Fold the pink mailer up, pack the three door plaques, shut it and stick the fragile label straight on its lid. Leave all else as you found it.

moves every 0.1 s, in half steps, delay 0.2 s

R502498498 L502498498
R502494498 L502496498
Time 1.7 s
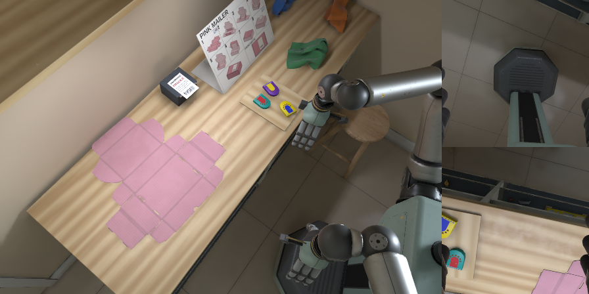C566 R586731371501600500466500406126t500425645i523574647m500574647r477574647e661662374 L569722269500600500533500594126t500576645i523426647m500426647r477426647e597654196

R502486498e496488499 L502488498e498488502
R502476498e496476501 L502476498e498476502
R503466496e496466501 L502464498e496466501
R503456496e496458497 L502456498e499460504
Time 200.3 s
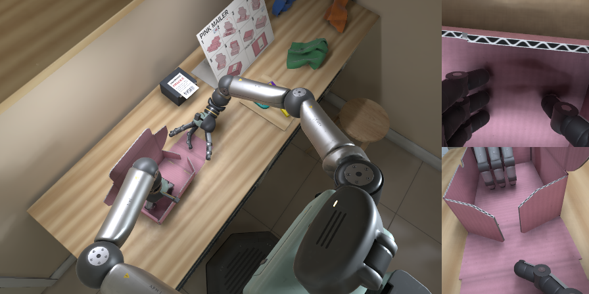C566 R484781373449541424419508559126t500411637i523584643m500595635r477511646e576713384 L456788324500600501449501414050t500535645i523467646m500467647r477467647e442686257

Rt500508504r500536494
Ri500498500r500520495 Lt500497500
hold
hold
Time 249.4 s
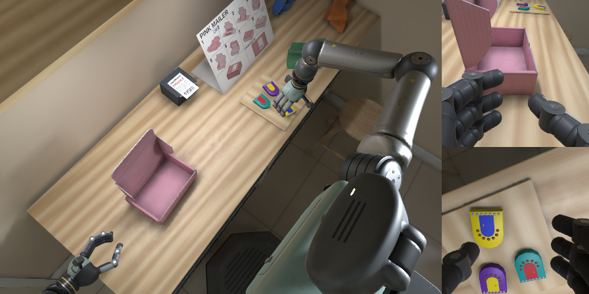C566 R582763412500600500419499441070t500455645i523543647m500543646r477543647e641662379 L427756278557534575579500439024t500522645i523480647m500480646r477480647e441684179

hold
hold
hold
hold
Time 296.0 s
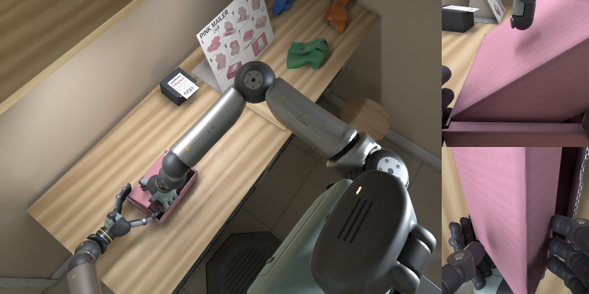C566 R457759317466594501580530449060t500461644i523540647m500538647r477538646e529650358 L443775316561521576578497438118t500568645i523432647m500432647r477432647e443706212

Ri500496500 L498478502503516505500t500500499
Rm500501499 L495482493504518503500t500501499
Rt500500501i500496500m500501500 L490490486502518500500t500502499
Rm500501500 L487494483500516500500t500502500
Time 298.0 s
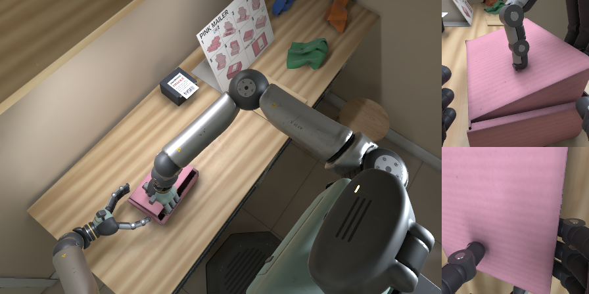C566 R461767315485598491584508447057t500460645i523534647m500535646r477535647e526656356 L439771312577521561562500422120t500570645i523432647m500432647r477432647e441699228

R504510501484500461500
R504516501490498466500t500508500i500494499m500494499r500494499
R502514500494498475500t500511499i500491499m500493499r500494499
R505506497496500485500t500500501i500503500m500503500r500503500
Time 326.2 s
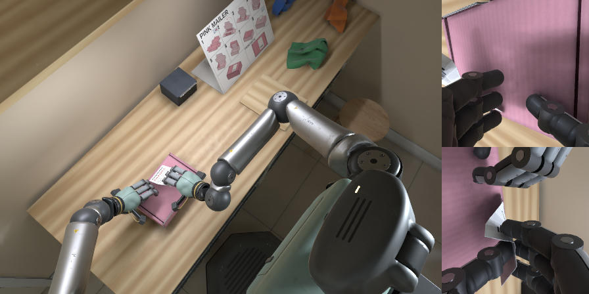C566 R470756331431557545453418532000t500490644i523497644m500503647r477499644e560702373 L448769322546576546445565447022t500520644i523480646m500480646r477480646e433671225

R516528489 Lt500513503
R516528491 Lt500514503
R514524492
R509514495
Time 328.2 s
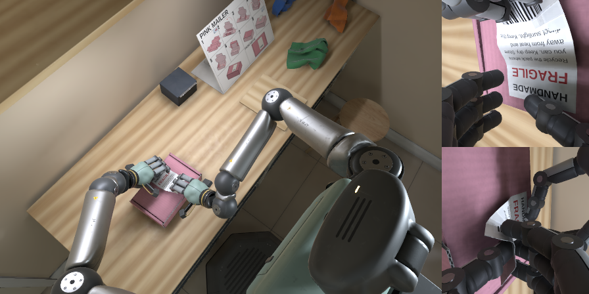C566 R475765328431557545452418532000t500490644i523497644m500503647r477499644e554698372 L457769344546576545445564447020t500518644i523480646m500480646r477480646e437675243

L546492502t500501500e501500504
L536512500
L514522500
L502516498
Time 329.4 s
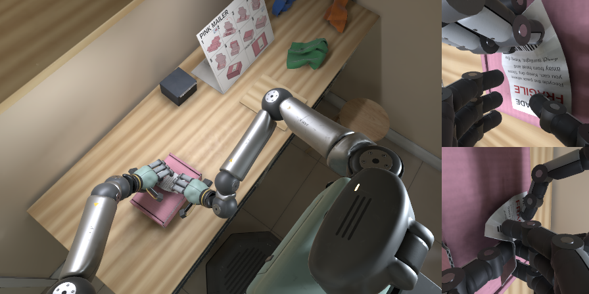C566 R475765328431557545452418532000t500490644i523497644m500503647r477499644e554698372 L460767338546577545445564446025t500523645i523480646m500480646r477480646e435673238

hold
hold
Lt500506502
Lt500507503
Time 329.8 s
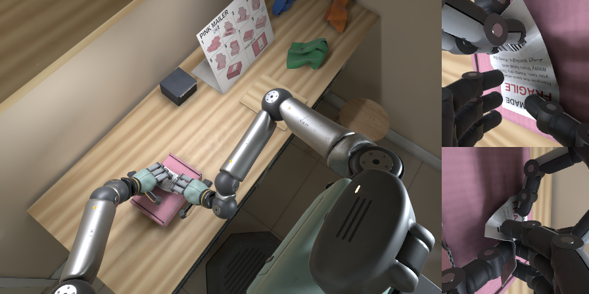C566 R475765328431557545452418532000t500490644i523497644m500503647r477499644e554698372 L460769337546576546445564447020t500518643i523480646m500480646r477480646e435674237

Lt500508503
Rt500504499m500490496 Lt500509503
Rt500501500m500497499 Lt500509503
Rt500499500m500501500 Lt500510503
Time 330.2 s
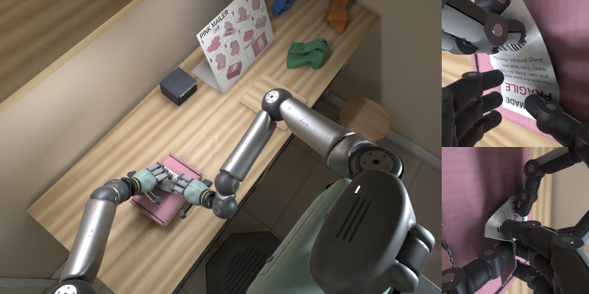C566 R475765328431557545452418532000t500490644i523497644m500503647r477499644e554698372 L460769337546576546445564447020t500518643i523480646m500480646r477480646e435674238

Ri500501500r500501500 Lt500511504
Rt500499500i500502500m500501500r500502500 Lt500512504
Rt500498500m500501500 Lt500512504
Rt500496499i500504500m500503499r500504500 Lt500512504
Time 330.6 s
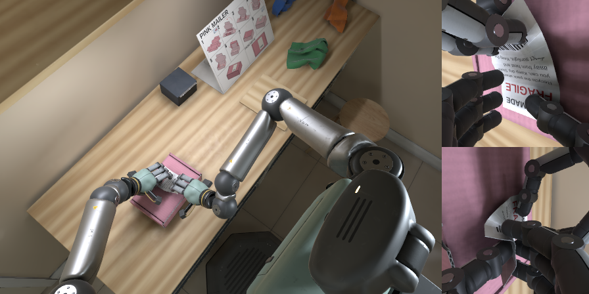C566 R475765328431557545452418532000t500489644i523497644m500505647r477499644e554698372 L460769338546576546445564447021t500519644i523480646m500480646r477480646e435674238

Rt500492500i500510501m500508499r500510501 Lt500513503
Rt500487500i500517502m500513500r500516502 Lt500513503
Rt500484501i500517503m500513501r500515502 Lt500514503
Rt500486500i500512502r500511501
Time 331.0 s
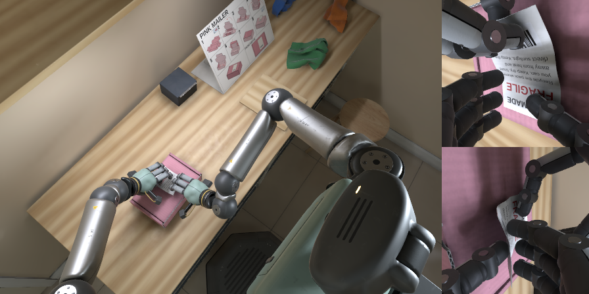C566 R475765328431557545452418532008t500484644i523504644m500509646r477506645e554698372 L460769338546576546445565447022t500520644i523480646m500480646r477480646e435674238

Rt500490500i500507501m500504500 Lt500515503
Rt500494500
Rt500497500
Rt500500501 Lt500515503
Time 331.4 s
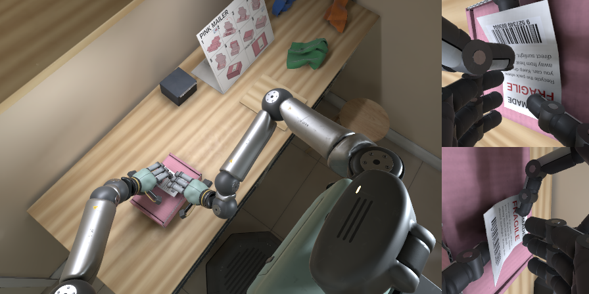C566 R475765328431557545452418532033t500469644i523519647m500520647r477519646e554698372 L460768338546576546445565447023t500520644i523480646m500480646r477480646e435674238

Rt500502500 Lt500515504
Rt500504500 Lt500516504
Rt500504500
Rt500505500
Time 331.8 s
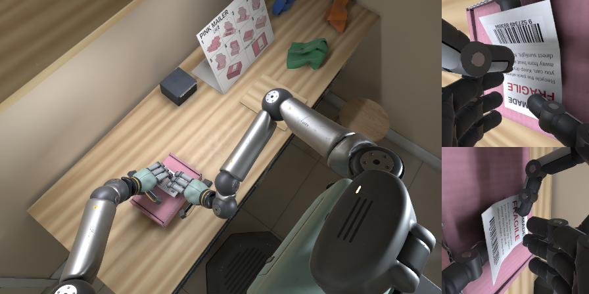C566 R475765328431557545452418532034t500468645i523520647m500520647r477520646e554698372 L460768338546576546445565447023t500521644i523480646m500480646r477480646e435674238

Rt500505500
hold
Rt500503500
R507500497
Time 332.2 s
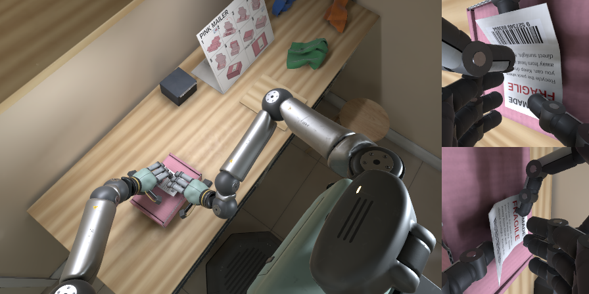C566 R475765328431557545452418532029t500473645i523520647m500520647r477520646e554698372 L460768338546576546445565447023t500521645i523480646m500480646r477480646e435674238

R514500492 Lt500515503
R518498491
R520498487
hold
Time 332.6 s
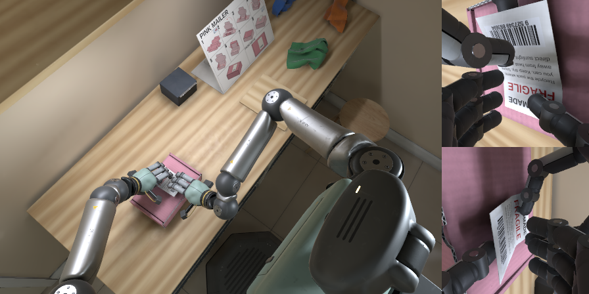C566 R476765327431557545453418532028t500475645i523520647m500520647r477520646e554698372 L460768338546576546445565447023t500521645i523480646m500480646r477480646e435674238

hold
R509496493t500501499
R504498499
hold
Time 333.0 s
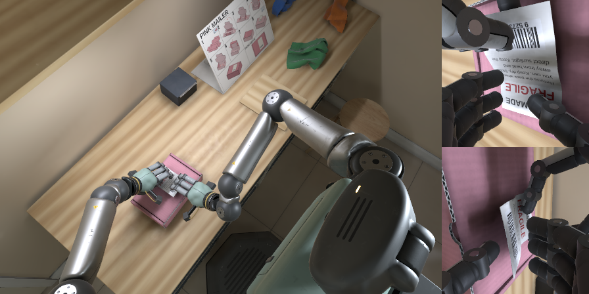C566 R479765326431557545453418532027t500476645i523520647m500520647r477520646e555699372 L460768338546576545445564447023t500521644i523480646m500480646r477480646e435674238

Rt500501500
Rt500502500
Rt500503500
Rt500502500
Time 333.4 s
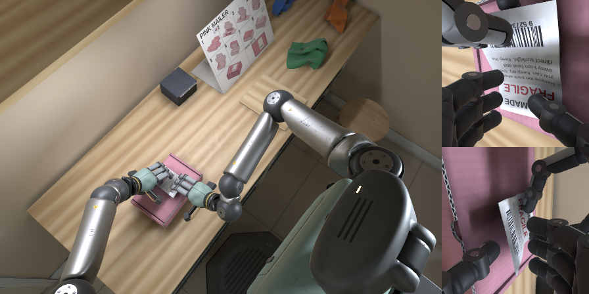C566 R479765326431557545452418532027t500476645i523520647m500520647r477520646e556699372 L460768338546576545445565447024t500521644i523480646m500480646r477480646e435674238

hold
R504498499 Lt500514503
R529482499497500495500
R556464504494500489500
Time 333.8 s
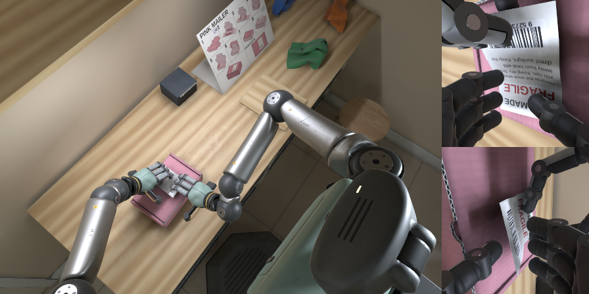C566 R479765326431557545452418532025t500478645i523520647m500520647r477520646e556699372 L460768338546576545445565447024t500521644i523480646m500480646r477480646e435674238

R562456529492500486500e643580506
R550454551492500488500e651568494
R536464559493500491500e637552485 L500506498
R525476555495500493500e610542474 L500500498
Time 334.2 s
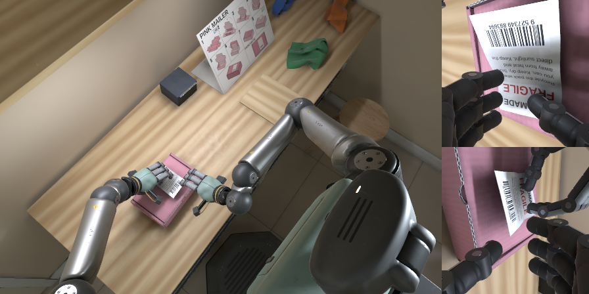C566 R489757329436565542446424536024t500478645i523520647m500520647r477520646e575711373 L460768338546576546445565447023t500521644i523480646m500480646r477480646e435674238

R516484547497500493500e589546456 L500496498
R515486545497500493500 L498492498
R515486545497498495500 L498494498495498505500t500510502
R516486547497500495500e547576370 L498496498490496510500t500508501
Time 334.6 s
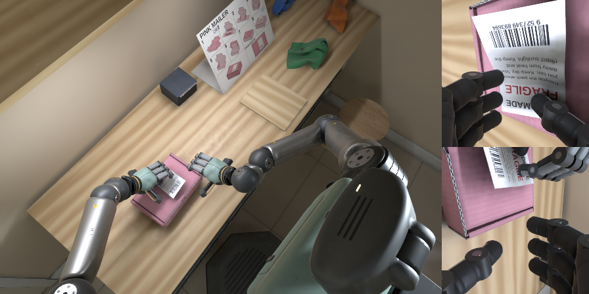C566 R494753341441570539441429539024t500478645i523520647m500520647r477520646e602724366 L460767338546576545445565447027t500525646i523480646m500480646r477480646e435673238

R518486550497500495500 L500500498486494512500t500505500
R518488550497500493500e484562343 L500502500483494513500t500501499
R519488554497502493500e452544356 L502502502483494515500t500492498i500502500m500501500r500502500
R520486560495502493500e425526380 L502500502481494515500t500486496i500504499m500504499r500505499
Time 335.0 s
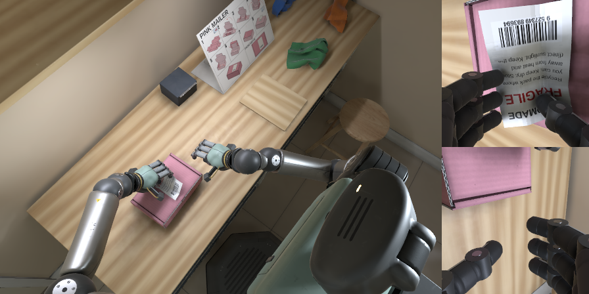C566 R497750352443574536438433541024t500478645i523520647m500520647r477520646e613743333 L460767338539583540443556440032t500529646i523480646m500480646r477480646e436670240

R523484567495500491500e412510412 L501498504481492517500t500481494i500507498m500507498r500507498
R525482577494500489500e395500449 L501500504476492520500t500484495i500506498r500507498
R527480580494500489500e395492488 L503500505474490524500t500494498i500503499m500504499r500503499
R517486552495500493500e436494509 L503500507471490525500t500503502i500499501m500502500r500500501
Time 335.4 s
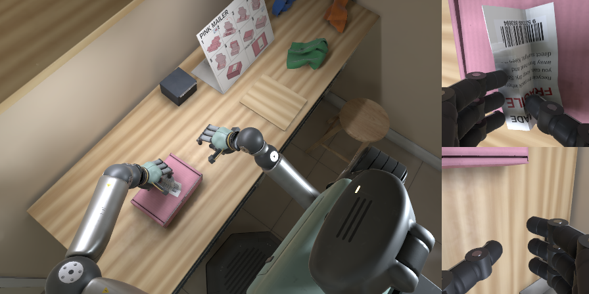C566 R502747366448579533434439543024t500478645i523520647m500520647r477520646e598750303 L459767338527592529441540430017t500516642i523485645m500482646r477485645e438666248

Re481498515 L503500507472490524500i500495501m500499500r500495501
L503500505472488524500t500509504i500493502m500495502r500493502
L502502502472490524500t500507502m500495501r500494501
L502514500481494515500i500497501
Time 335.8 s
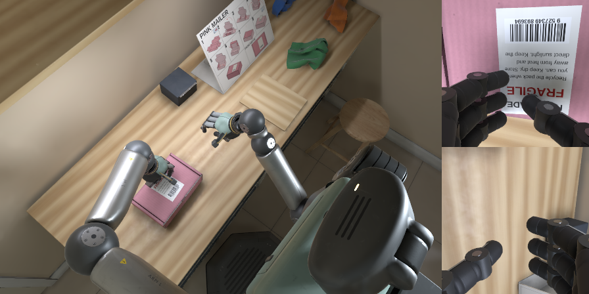C566 R505746375452582531431443545024t500478645i523520647m500520647r477520646e583748300 L459768340509599511442514420015t500516643i523484645m500483646r477484646e446661263

L502522500
L499508496e505504507
L503488492e500484502
L533484475e488484488
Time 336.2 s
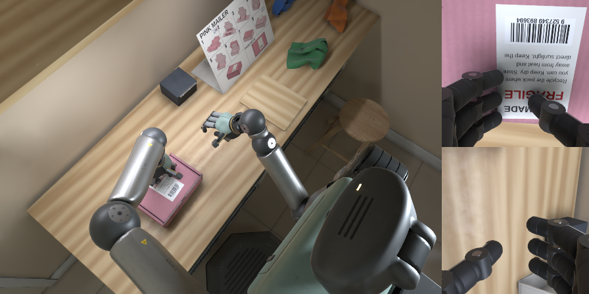C566 R505746375452582531432443545024t500478645i523520647m500520647r477520646e583749301 L460771340500600500445500417025t500522645i523480647m500479647r477480646e455662274

L559488462e483488481
R502498498 L546506469e492504490
L516518489
L502508498500500500500
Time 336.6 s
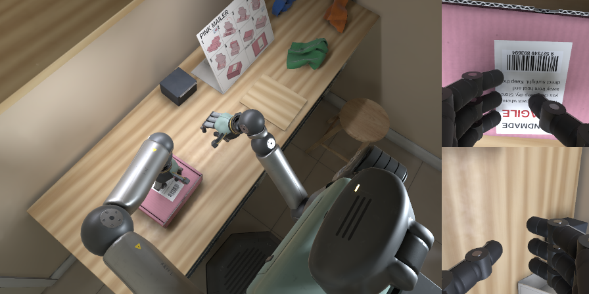C566 R505746375452582531432443545024t500478645i523520647m500520647r477520646e583749301 L467769335500600500445500417025t500522645i523480647m500479647r477479647e453659272

L505488497
L530482479
L555488463
L542506469
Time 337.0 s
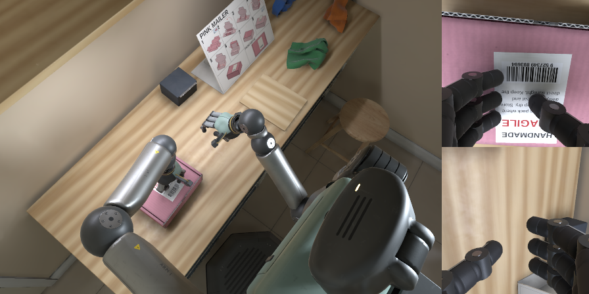C566 R505746375452582531432443545024t500478645i523520647m500520647r477520646e583748301 L469769334500600500445500416025t500522645i523480647m500479647r477479647e452659272

L514522488
L502520498
hold
hold
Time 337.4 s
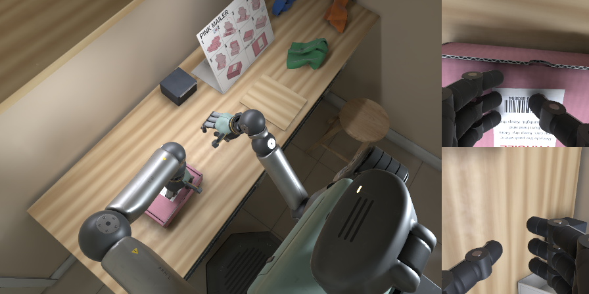C566 R505745375452582531432443545024t500478645i523520647m500520647r477520646e583748301 L476771329500600500445500417025t500522645i523480647m500479646r477480646e451661270

hold
Lr500499501
L498502498
L498492498
L499478496r500498502
L497460493r500499500
L496448489e492462486
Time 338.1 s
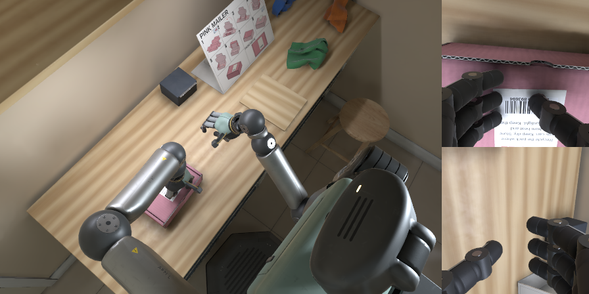C566 R505746375452582531432443545024t500478645i523520647m500520647r477520646e583749301 L476771329500600500445500417025t500522645i523480647m500480646r477480646e451661270

L494444487r500501499
L494446487
L497468491
hold
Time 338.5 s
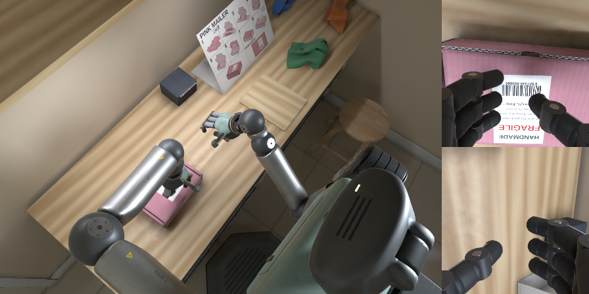C566 R505746375452582531432443545024t500478645i523520647m500520647r477520646e583749301 L474761327500600500445500417025t500522645i523480647m500479646r477479647e449653267

hold
hold
L486512498500514500500t500502500i500497500m500498500r500498500
L472524499500526500500t500506500i500494500m500494500r500494500
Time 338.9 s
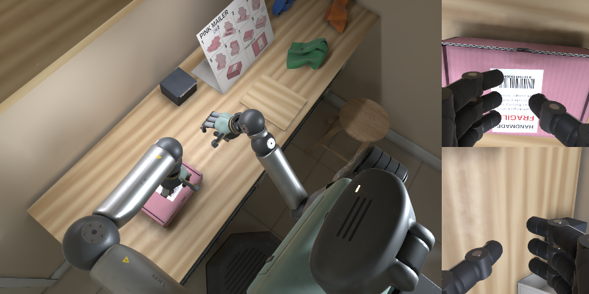C566 R505746375452582531432443545024t500478645i523520647m500520647r477520646e583749301 L474757327500600500445500417025t500522645i523480647m500479646r477479646e448651265

L464530500500530500500t500509500i500491500m500491500r500491500
L463530502500532500500t500511500i500490500m500490500r500490500
L465528502500530500500t500508500
L467528500502528500500
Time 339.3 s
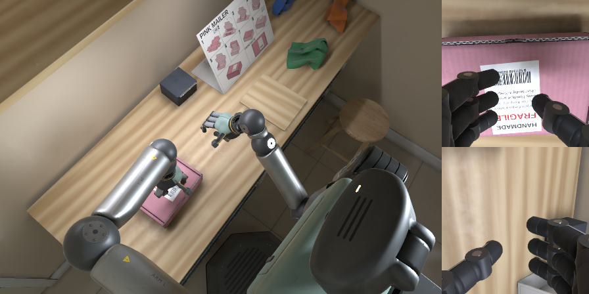C566 R505745375452582531432443545024t500478645i523520647m500520647r477520646e583749301 L469762327500600500433500426035t500527645i523475647m500474646r477474646e448653265

L480526499502518500500m500498500r500498500
L494520499i500499500
L500518498e508510512
L502518498
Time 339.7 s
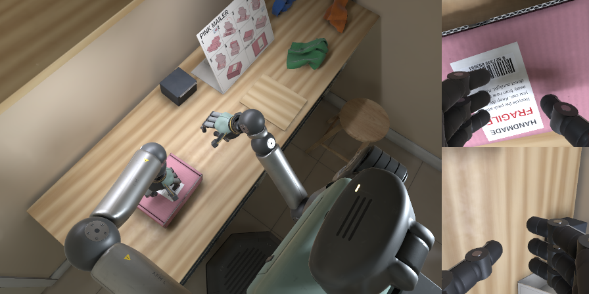C566 R505746375452582531432443545024t500478645i523520647m500520647r477520646e583749301 L462768327500600500420500441049t500534645i523468647m500468646r477468646e448655265

L502510498
hold
hold
hold
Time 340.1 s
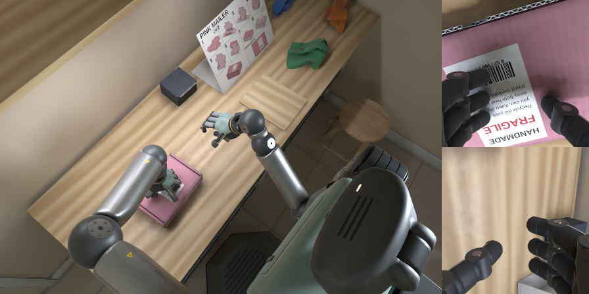C566 R505745375452582531432443545024t500478645i523520647m500520647r477520646e583748301 L462771328500600501419500441049t500534645i523467647m500467646r477468646e448657266

L502504498t500504500i500496500m500496500r500495501
L504504501t500509500i500493500m500491500r500490501
L506502501t500511500i500493500m500489500r500488501
L508502503t500510500m500491500r500486501
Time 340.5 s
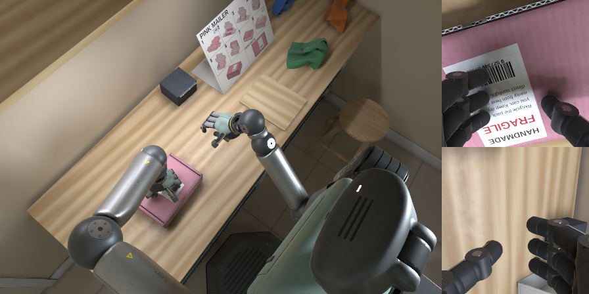C566 R505745375452582531432443545024t500478645i523520647m500520647r477520646e583748301 L462771328500600501420500441052t500535645i523465647m500466646r477468646e448657266

L510504504t500504500m500496500r500488501
L510502502t500499500m500501500r500490501
Lm500503500r500491501
hold
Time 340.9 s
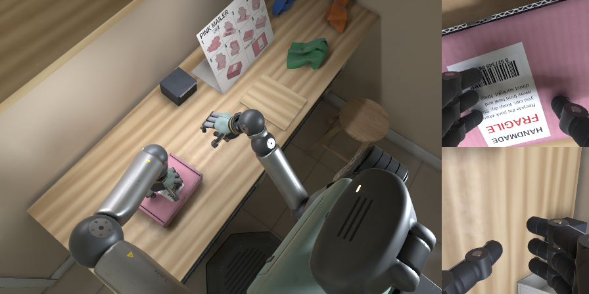C566 R505745375452582531432443545024t500478645i523520647m500520647r477520646e583748301 L463771328500600501420500440070t500545645i523460647m500457646r477460646e449657267

hold
Lr500495501
Lt500498500i500502500m500502500r500498500
L504492499t500495500i500505500m500505500r500504500
L502482498498498500500t500492500m500505500r500509500
L487482494498488500500t500495500i500505500m500505500r500512500
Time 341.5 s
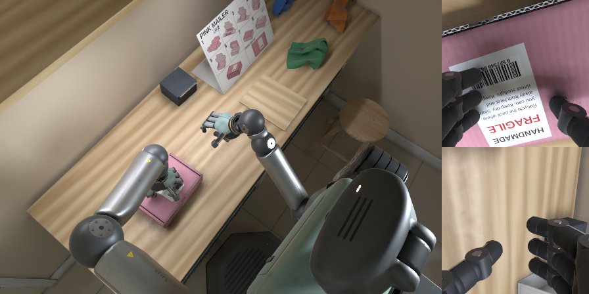C566 R505746375452582531432443545024t500478645i523520647m500520647r477520646e583748301 L463771328500600501420501440064t500542645i523461647m500460646r477457647e449657267

L470488485498476500500t500495500i500505500m500505500r500505500
L463494481500470500500t500495500i500505500m500505500r500504500
L460496483500468500500t500497500i500502500m500501500
L460496483500470502500t500488498i500506499m500505499r500507499
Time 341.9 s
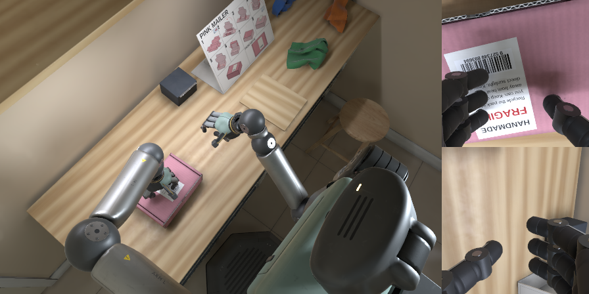C566 R505746375452582531432443545024t500478645i523520647m500520647r477520646e583748301 L459768327500600500428500431052t500536645i523467647m500466646r477466647e447656265

L466498486500472502500t500498500i500501500m500502500r500502500
L479512490500482500500t500493499i500504500m500504500r500504500
L495526495t500503500i500499500m500500501r500499500
L500508498r500499500
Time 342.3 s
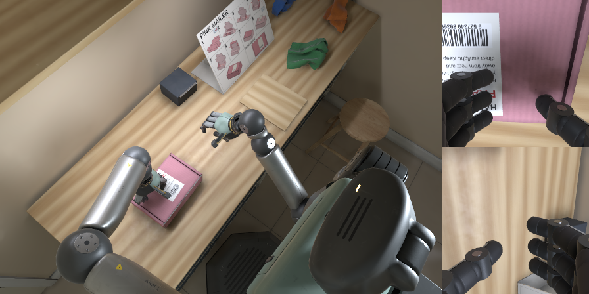C566 R505745375452582531432443545024t500478645i523520647m500520647r477520646e583748301 L451768324500600500444500417042t500529644i523470647m500470646r477470646e444657260

L505484497t500504501m500499500e500484500
L525482486
L543488475
L552492468
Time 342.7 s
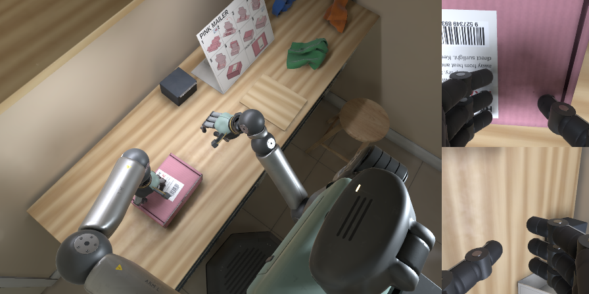C566 R505746375452582531432443545024t500478645i523520647m500520647r477520646e583748301 L451769323500600500445500417044t500532645i523470646m500470647r477470646e444658260

L550496470
L532512481
L511528494
L502524498
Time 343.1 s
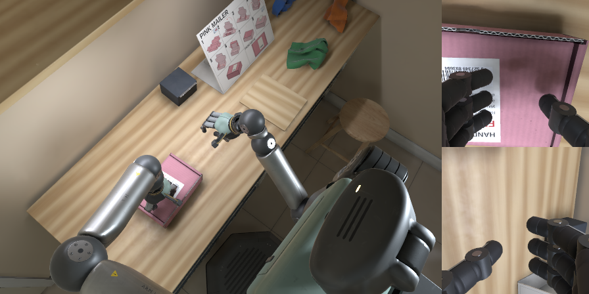C566 R505745375452582531432443545024t500478645i523520647m500520647r477520646e583748301 L461768317500600500444500417045t500533645i523470646m500470647r477470646e442657257

hold
hold
L500490498t500501500i500498500m500497500r500496501
L497474493500500500500t500505499i500495500m500493500r500492501
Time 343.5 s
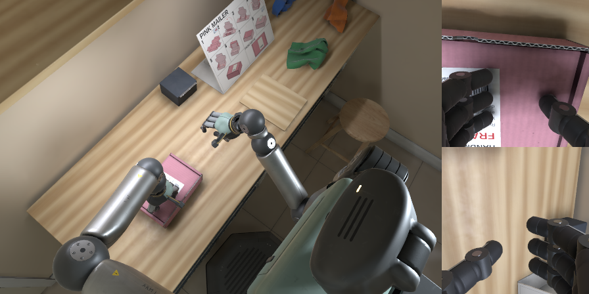C566 R505745375452582531432443545024t500478645i523520647m500520647r477520646e583748301 L462771317500600501444500417044t500533645i523470646m500470646r477471646e442659257

L489448480507500495500t500505500e480464454
L481432458516500489500m500497500r500497500e463458406
L475436435520500487500
L473452420518500487500
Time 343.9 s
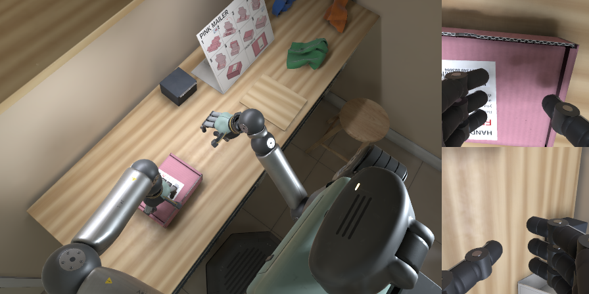C566 R505746376452582531432443545024t500478645i523520647m500520647r477520646e583748301 L460764315502600504445505417054t500536645i523466646m500465646r477464647e440655252

L472462416518500487500
L472466416519500485500
L474468418518500487500e503504350
L474466416518500487500e517506353
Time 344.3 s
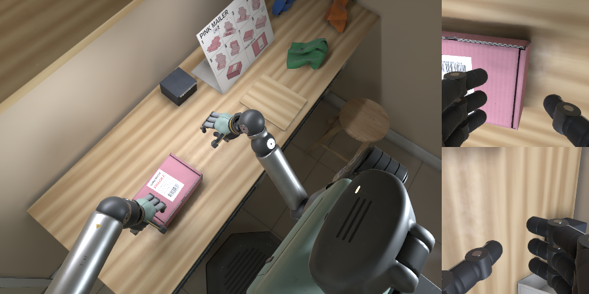C566 R505745375452582531432443545024t500478645i523520647m500520647r477520646e583748301 L454754298512597519446522419055t500537645i523465646m500465646r477464647e433651222

L474466418518500487500e530514363
L477470423517500487500e536518376
L488482453510500492500
L496492485
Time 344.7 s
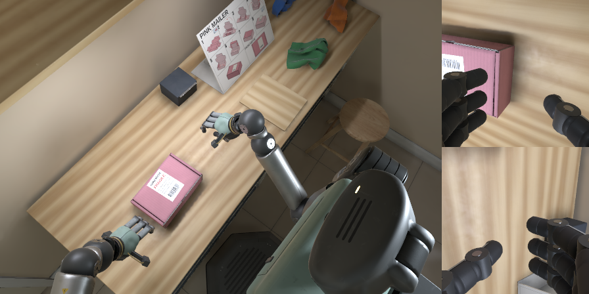C566 R505745375452582531432443545024t500478645i523520647m500520647r477520646e583749301 L447747280521592533449539423055t500537645i523465646m500465646r477464647e436653189

L502498502500500500500
hold
hold
hold
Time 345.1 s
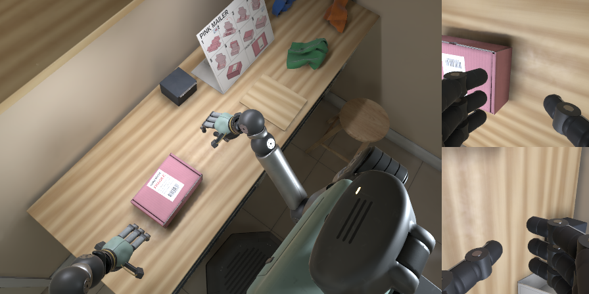C566 R505746375452582531432443545024t500478645i523520647m500520647r477520646e583748301 L446745276523590536450543425055t500537645i523465646m500465646r477464647e440655180

hold
hold
hold
hold
